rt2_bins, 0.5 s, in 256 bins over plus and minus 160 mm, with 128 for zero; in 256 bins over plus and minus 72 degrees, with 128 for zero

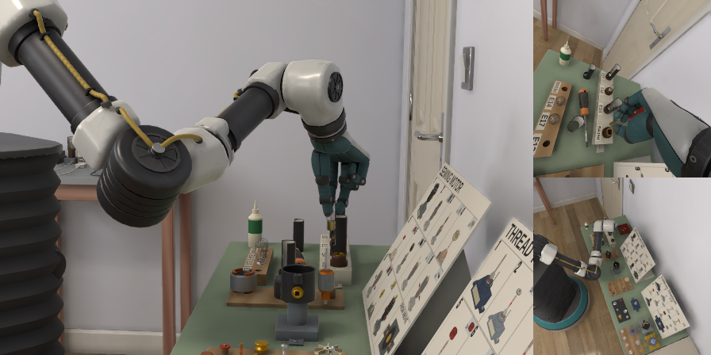R 496 -366 121, 0 0 -100, 95 32 0, 8, tips 15 35 124, 24 58 126, 6 58 126, -10 42 56, -22 42 51. Base. Camera -418 -1202 357, 67 73 -15, 74 -68 1

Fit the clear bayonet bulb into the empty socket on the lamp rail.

0 129 117 105 128 128 128 255 127 124 130 128 130 129 128 130 129 128 128 128 128 128 128 128 128 128
